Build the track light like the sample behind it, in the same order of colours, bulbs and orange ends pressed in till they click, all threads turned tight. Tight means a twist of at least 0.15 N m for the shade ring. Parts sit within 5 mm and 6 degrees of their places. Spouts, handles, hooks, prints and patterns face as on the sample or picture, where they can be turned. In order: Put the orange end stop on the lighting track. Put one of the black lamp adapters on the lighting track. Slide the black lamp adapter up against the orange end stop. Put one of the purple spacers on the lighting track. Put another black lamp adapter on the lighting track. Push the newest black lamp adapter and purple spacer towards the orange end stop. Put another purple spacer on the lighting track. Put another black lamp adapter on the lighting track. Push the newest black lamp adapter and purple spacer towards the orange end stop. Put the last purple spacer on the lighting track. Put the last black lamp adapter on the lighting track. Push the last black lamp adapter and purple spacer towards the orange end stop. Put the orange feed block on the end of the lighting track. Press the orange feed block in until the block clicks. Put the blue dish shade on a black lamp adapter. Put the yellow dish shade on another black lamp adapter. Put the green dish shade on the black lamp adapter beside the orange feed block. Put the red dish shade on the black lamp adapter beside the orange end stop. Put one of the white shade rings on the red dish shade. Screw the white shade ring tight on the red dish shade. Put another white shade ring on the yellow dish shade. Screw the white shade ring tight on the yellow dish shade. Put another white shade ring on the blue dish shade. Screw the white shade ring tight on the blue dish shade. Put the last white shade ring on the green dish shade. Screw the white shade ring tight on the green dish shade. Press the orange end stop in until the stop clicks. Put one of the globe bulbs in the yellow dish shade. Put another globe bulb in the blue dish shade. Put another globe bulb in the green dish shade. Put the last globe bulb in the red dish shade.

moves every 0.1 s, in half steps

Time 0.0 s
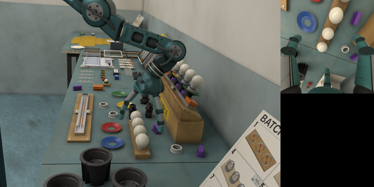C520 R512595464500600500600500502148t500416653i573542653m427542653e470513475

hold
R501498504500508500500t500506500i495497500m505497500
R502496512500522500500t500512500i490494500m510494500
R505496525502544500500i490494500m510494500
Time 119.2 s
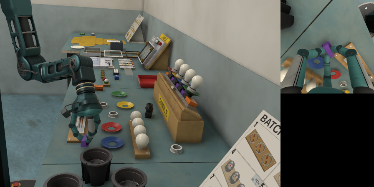C520 R463613460502600500453501589016t500485650i517510652m488507650e401572511

R458466595499478490500
R456480599501478490500
R462496586501482490500
R474508559501488494500
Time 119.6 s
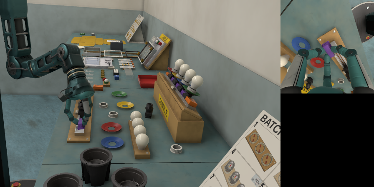C520 R455609479509600500441505581015t500485650i517510652m488507650e385575522

R488514531502494498500
R497514510
R500508502
hold
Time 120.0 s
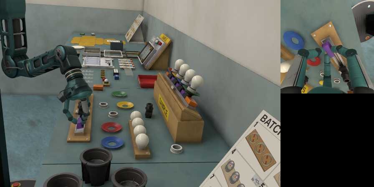C520 R454611483510599501439505579015t500485650i517510652m488507650e380575524

hold
hold
hold
R502502500499500504500
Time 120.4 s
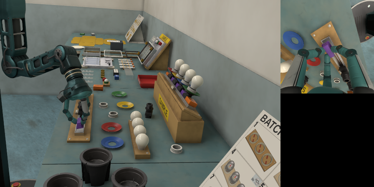C520 R454611484510599501439505579015t500485650i517510652m488507650e381575524

R502506502497502510500
R504506503496502512500
R504506503496502512500
R502508502
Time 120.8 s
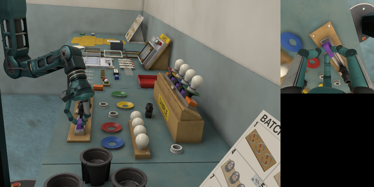C520 R454612484503600499440502580015t500485650i517510652m488507650e384575523

R500508502
R500508500
R500508500
R498506500
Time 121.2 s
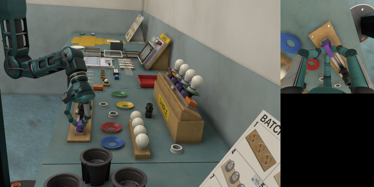C520 R454614484502600499440502580015t500485650i517510652m488507650e384575523

R496504499
R496502499
R496500499
R498502500499500506500
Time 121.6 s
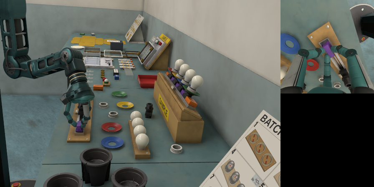C520 R453615484502600499440502580015t500485650i517510652m488507650e383575523

R502506500499500510500
R504512501498500514500
R506514501498500516500
hold
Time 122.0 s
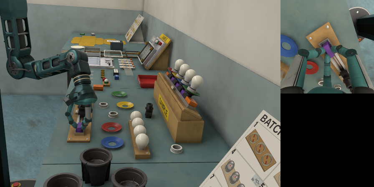C520 R454617484493600498440498580015t500486650i517510652m488507650e387575521

R502502500
R500502500m507496496
hold
hold
R499502508
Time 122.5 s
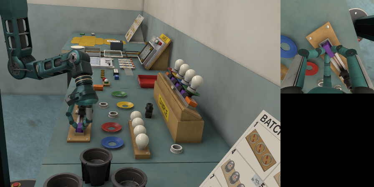C520 R454617484492600498440497580015t500486650i517510652m488507650e388575521

R497500520
R495500536
R494500546
R492500545
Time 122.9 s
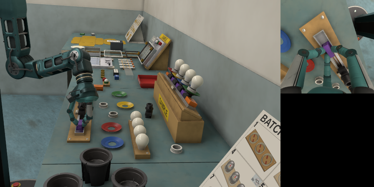C520 R453617492492600497440497580015t500486650i517510652m488507650e386575522

R492500539
R497500524
hold
hold
R500500500
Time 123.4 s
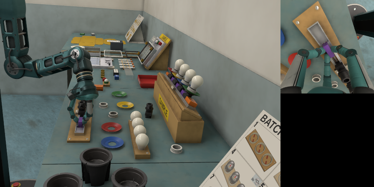C520 R452617496492600498440497580015t500486650i517510652m488507650e384575523

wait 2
Rt500502499i490494495m505497497
R500502500500502500500t500494501i498499498m496502500
Rt500485502i508505500m486508502
Rt500482502i511507500m483510502
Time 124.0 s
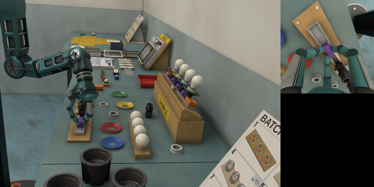C520 R452617496492600498441497581027t500478651i520512652m482510651e384575523

Rt500483501i512507500m484509502
R500498500500502500500t500487501i507504500m488507501
R500482500t500493501m491505502
R506462503t500501500
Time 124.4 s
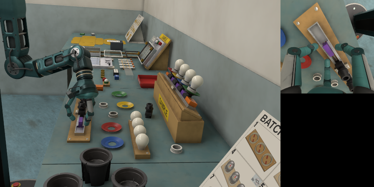C520 R452614496492600498442497581055t500462653i529517652m468518652e384575523

R526454516t500504500m501500500
R548456529500502500500m503498500
R578464547500504498500
R603472561501506496500
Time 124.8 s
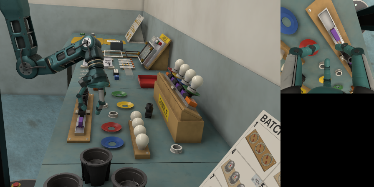C520 R465605503493600498443498582051t500466652i529517652m470517653e396574522

R616480569501506496500
R617484571501506496500
R617486571503506494500
R618488569503506492500
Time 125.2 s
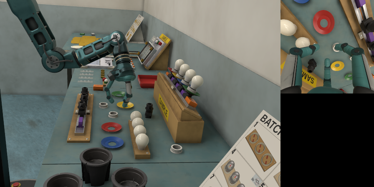C520 R491602518496600499447499585051t500467652i529517652m471517653e419567526

R616490569503506492500
R614494568501506494500
R601502560501506496500
R582512548501504496500
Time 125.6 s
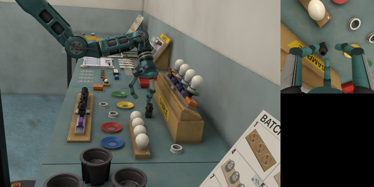C520 R513602531498600499451500587051t500467652i529517652m471517653e439553534

R550518529
R522518513
hold
hold
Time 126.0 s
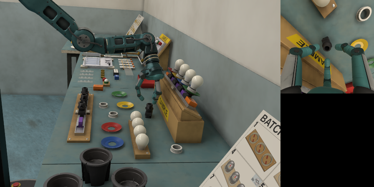C520 R518604534500600499451500587051t500467652i529517652m471517653e445546536

R500502498
hold
hold
hold
hold
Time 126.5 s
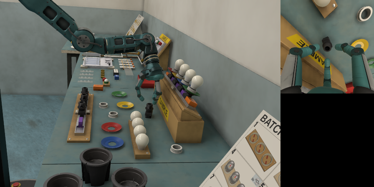C520 R518605534500600499451500587051t500467652i529517652m471517653e445547536

R500514498502502500500t500503500i498499500m503498500
R500530498502504498500t500508500i493496500m508496500
R500536498t500512500i490494500m511494500
R500532500500502500500t500512500i490494500m511494500
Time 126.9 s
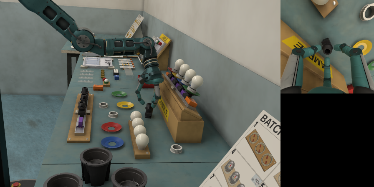C520 R518610533500600500452500588038t500473652i524514652m476514653e445547536

R500518500t500505500i495497500m505497499
R500506500t500504500i496498500m504498499
Rt500503499i496498499m505497498
Rt500511495i487493493m514492493
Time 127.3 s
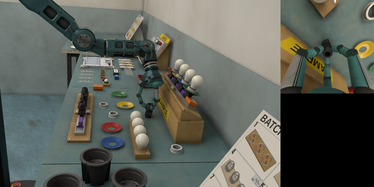C520 R518612534500600500453500588025t500480653i519511652m482510652e446546536

Rt500517491i479488487m522487487
Rt500518490i478487486m523487485
R500500500t500517491
R500498500m522487486
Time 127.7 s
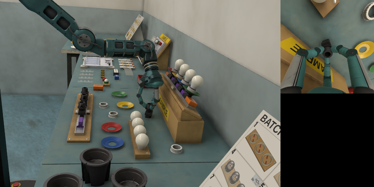C520 R518612534500600500453500588021t500482651i517510651m484509651e446546536

R498486500
R496470497
R482450485500498498500
R464434471500494498500
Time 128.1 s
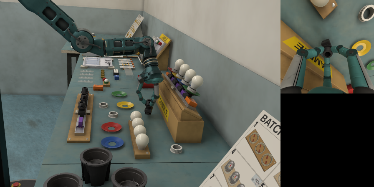C520 R517606532501600500452500588021t500482651i517510651m484509651e443549535

R436442451500492498500
R418458436500490498500
R403476426501488496500
R398488419501488496500
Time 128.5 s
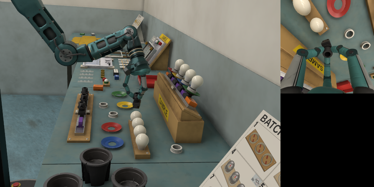C520 R501596520504600501446501584021t500482651i517510651m484509651e428562528

R395498417501488496500
R394502419500488498500
R394502419498486498500
R395502417499486496500
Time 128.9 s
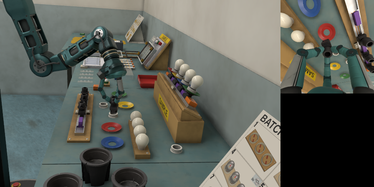C520 R479596503507600502439503579021t500482651i517510651m484509651e406572521

R395506417499488496500
R396512419499488496500
R412522433498490498500
R431532446498494498500
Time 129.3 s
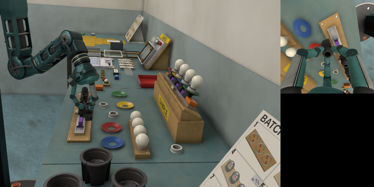C520 R457599487510599502432506573021t500482651i517510651m484509651e386575521

R458534468
R482526485
R497514495
hold
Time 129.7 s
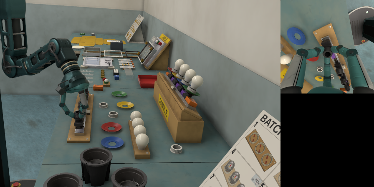C520 R451604483511599502431506572021t500482651i517510651m484509651e381575524

hold
R500500502
hold
hold
hold
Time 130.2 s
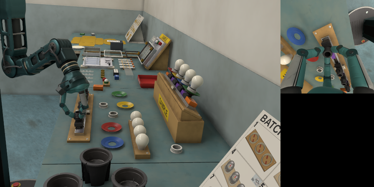C520 R451604483511599501431506573021t500482651i517510651m484509651e380575524

R502502500502492500500
R502504500502486500500
R502506500
R502508502
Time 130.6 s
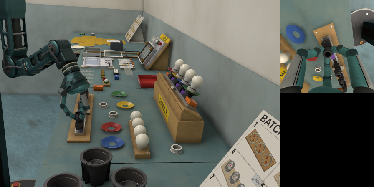C520 R452605483510599503427506568021t500482651i517510651m484509651e381575524

R500510502
R500508500
R498506500
R496502499
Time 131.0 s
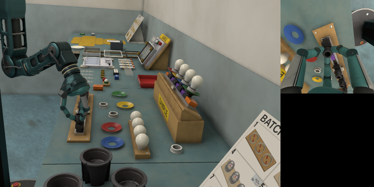C520 R452607483510599503427506568021t500482651i517510651m484509651e380575524

hold
R496500499
R500502500499500506500
R504506501499500510500
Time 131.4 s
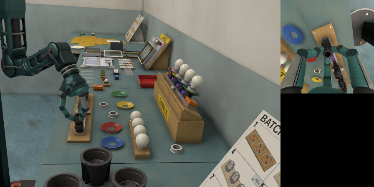C520 R451607483509600503427505568021t500482651i517510651m484509651e380575524

R510512501498500514500
R510516501498500516500
R508514501
hold
